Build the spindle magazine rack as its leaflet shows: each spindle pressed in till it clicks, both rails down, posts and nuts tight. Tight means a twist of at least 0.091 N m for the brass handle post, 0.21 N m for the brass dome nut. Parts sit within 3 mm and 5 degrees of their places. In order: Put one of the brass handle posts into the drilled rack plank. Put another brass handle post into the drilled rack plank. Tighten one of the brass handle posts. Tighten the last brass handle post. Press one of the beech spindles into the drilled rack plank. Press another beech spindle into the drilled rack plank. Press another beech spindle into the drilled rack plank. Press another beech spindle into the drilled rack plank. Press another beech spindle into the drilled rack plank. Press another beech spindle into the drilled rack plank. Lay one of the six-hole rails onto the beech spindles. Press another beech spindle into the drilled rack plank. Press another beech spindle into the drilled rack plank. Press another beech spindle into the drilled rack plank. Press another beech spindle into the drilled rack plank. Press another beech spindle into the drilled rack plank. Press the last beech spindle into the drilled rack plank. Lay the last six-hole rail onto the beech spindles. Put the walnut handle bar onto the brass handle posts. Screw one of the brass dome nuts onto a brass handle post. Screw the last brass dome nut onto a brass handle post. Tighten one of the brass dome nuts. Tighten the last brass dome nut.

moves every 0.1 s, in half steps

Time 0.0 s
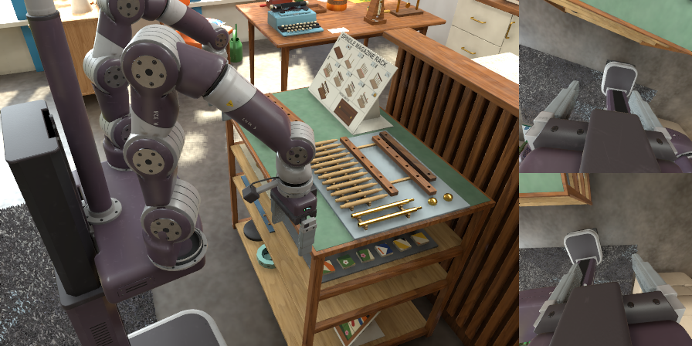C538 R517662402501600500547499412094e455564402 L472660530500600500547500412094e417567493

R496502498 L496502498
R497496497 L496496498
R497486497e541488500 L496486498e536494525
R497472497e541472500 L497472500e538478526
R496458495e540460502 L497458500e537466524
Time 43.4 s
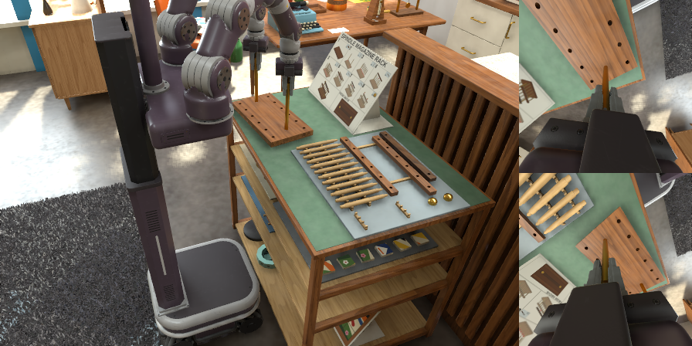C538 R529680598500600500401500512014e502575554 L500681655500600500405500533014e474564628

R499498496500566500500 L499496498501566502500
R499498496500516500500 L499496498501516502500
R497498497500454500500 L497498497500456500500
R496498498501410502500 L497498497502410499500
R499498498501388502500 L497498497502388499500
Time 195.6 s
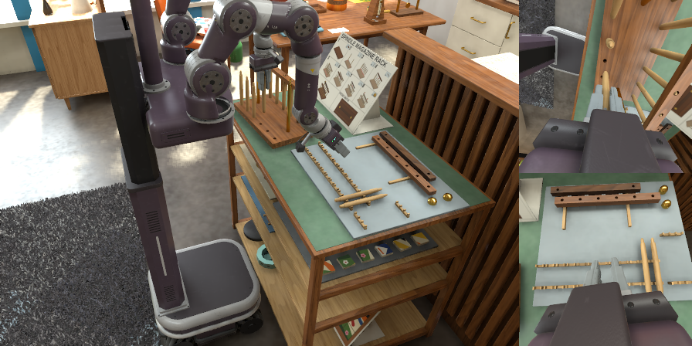C538 R572697527560578519541490410022e526584513 L507678606501600500590500544014e481556599

R514508440488512536500
R513506443488510536500
R513506446488508536500
R513506443489510537500
R512508444492510537500
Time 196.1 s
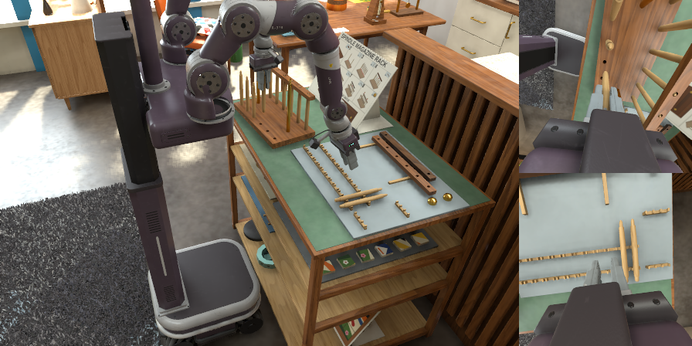C538 R575700512533594505536492407022e531581506 L507678606500600500590500544014e481556599

R511512447494508538500
R510524448496506537500
R507534458496504534500
R503548472496502527500
R499550486498502514500
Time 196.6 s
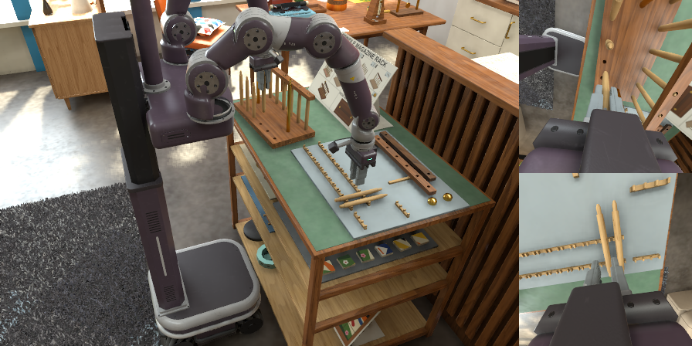C538 R578708501502600500533500406022e539591499 L507678606500600500590500544014e481556599

R496534495499500506500
hold
R498498501
hold
R498502501 L497502503
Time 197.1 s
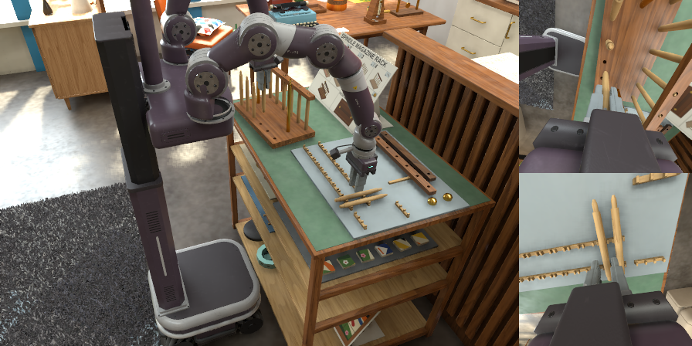C538 R578712500500600500533500406022e541596499 L507678606500600500590500544014e481556599

R498522501499502498500e515514503 L489520509e501504502
R498542501 L483538517e516528523
R497542503 L484550515497500500500e527540524
R498532501 L489554509e533542522
R498524501 L493546503500500500500
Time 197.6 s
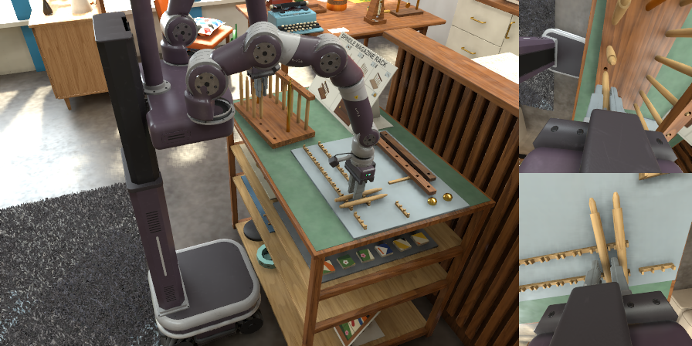C538 R578721501500600500532500405022e544602499 L504689609500600499590501544014e486564603

R497518500 L496536501
R497510500 L497532500
R499502498500500497478 L497528500
L497524500
R497498500500500500500 L498520501
